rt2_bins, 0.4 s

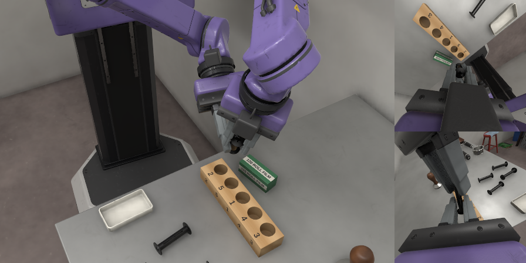R 542 67 925, 86 -13 -49, -19 -98 -9, 18. L 564 59 958, -26 -6 -96, -68 -70 23, 24. Camera 960 -190 1457, -63 28 -72, 39 92 2

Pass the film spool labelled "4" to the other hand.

0 124 129 130 128 128 128 146 128 128 128 128 128 128 217
